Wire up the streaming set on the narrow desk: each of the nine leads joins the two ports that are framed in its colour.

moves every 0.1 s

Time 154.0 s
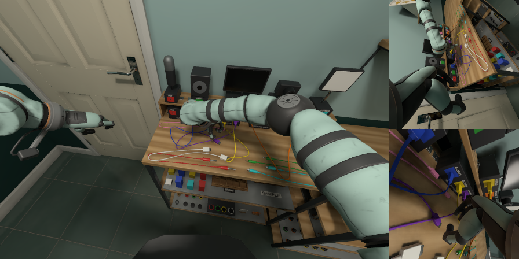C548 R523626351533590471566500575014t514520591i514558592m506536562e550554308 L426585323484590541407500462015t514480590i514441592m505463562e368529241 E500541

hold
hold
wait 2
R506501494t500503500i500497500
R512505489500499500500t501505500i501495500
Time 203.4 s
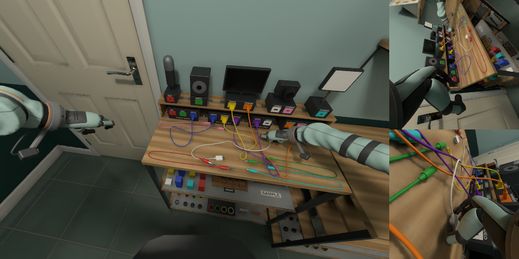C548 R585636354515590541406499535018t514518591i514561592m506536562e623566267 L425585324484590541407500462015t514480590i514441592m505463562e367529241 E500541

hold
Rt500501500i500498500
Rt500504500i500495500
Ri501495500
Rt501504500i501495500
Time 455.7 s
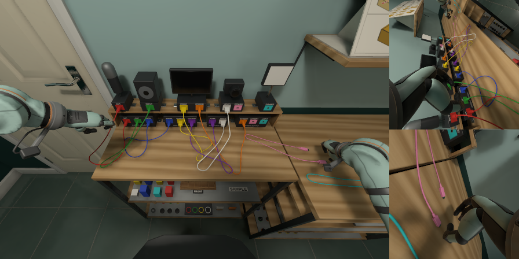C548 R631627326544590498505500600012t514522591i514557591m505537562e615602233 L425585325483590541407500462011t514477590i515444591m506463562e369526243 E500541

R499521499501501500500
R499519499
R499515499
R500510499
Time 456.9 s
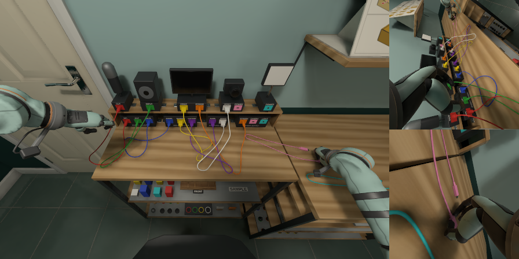C548 R630637327544590498506499600005t514527590i515551591m505537562e613606231 L425585325483590541407500462011t514477590i515444591m506463562e369526243 E500541

Rt500502500i500496501
Rt500498500i500500501
Rt500501499i500498499m500500499
Rt501503498i501496498m500500497
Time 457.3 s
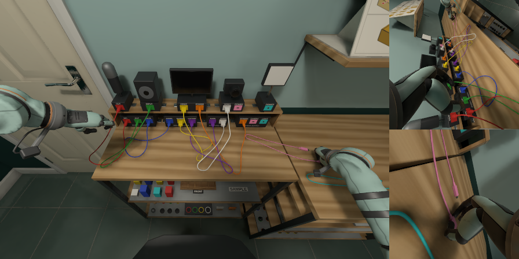C548 R630637327544590498506499600005t514526590i515550592m505537562e613606231 L425585325483590541407500462011t514477590i515444591m506463562e369526243 E500541

Rt501506497i501495497
Rm500500497
Rt501506498i501494498m500500497
hold
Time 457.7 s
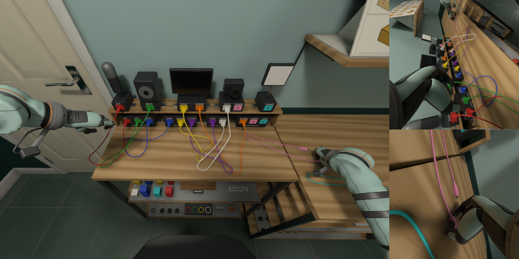C548 R630637326544590498506499600003t515527590i515549591m505537558e613606231 L425585325483590541407500462011t514477590i515444591m506463562e369526243 E500541

Rm500500497
R500498499t501507497i501493497
R500491499t501509496i502492496m500500497
R500480499t501508496
R496470501500498500500t500505498i500496498m500500498
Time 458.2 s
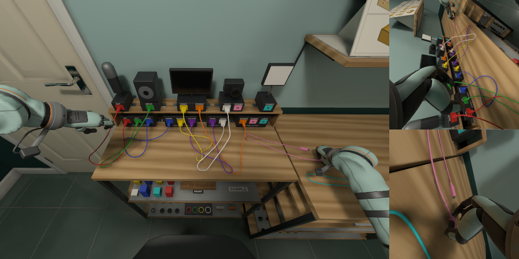C548 R630633326544590498506499600003t515527590i517549591m505537555e613605232 L425585325483590541407500462011t514477590i515444591m506463562e368526243 E500541

R491463503500494500500t500504498m500501498
R486460505500486500500e511486507
R483461507500479500500i501496498
R479464509500476500500t501506498i501495498
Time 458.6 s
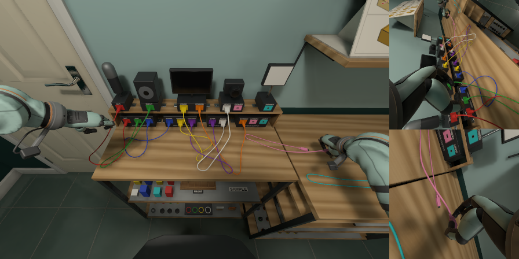C548 R625618329544590506487500599004t514527590i515549591m505538553e619599234 L425585325483590541407500462011t514477590i515444591m506463562e369526243 E500541

R475468511500474500500t501507497i501494497
R470474514500474501500t501508497i501493497
R466481516500474501500i501492495e503491519
R464488517500474501500t502510496i502491495e498497522
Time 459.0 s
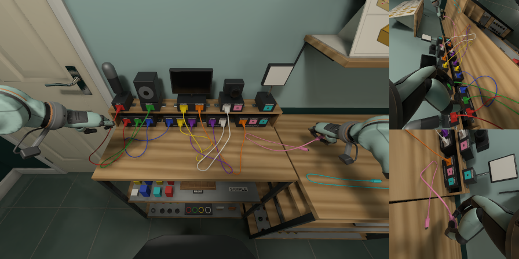C548 R613607335539590520455500589003t514527590i515549591m505538553e622592240 L425585325483590541407500462011t514477590i515444591m506463562e368526243 E500541

R462494518501474501500
R462498518501474501500t501511495i502490495
R462501518500474501500
R463505518500474501500
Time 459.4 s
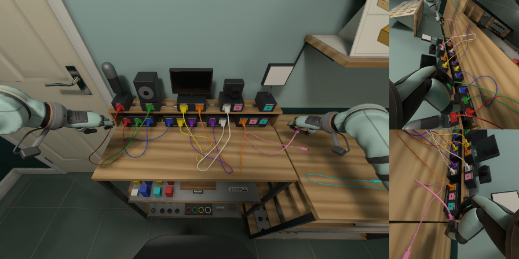C548 R595606344526590535421500561003t514528590i516549592m505538553e620591251 L425585325483590541407500462011t514477590i515444591m506463562e369526243 E500541

R464509518501475501500e484508529
R465514517501475501500e480511528
R468519515500475500500e479510527
R472522514500475500500
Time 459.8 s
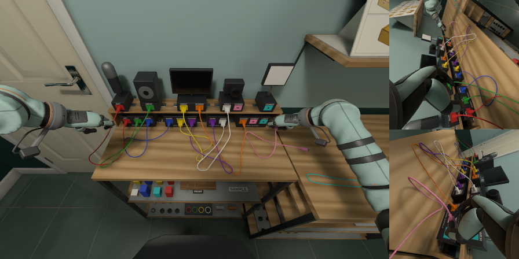C548 R579612352511590542404499527003t514528590i515549592m505538553e612594262 L425585325483590541407500462011t514477590i515444591m506463562e369526243 E500541

R475524514501477500500
R480523515501484501500
R485521516500490500500
R491518517500495500500
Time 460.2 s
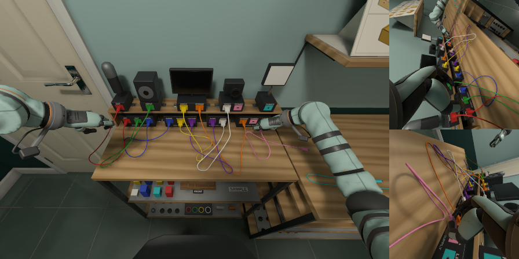C548 R570622358500590544400498503003t514528590i515549592m505538553e603597272 L425585324483590541407500462011t514477590i515444591m506463562e369526242 E500541

R497514517
R500507514
R500502509
R500500504t502509496i502491495
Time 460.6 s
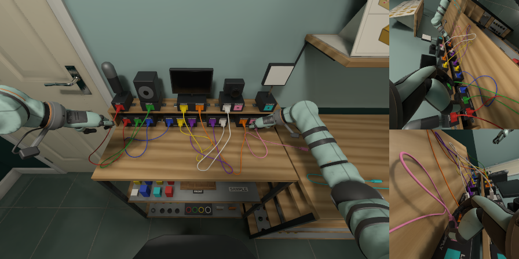C548 R569628365498590544400498500003t514528590i515549592m505538553e598596277 L425585324483590541407500462011t514477590i515444591m506463562e369526242 E500541

Rt502506498i501494497
Rt501504498i500495497
hold
Rt501505498
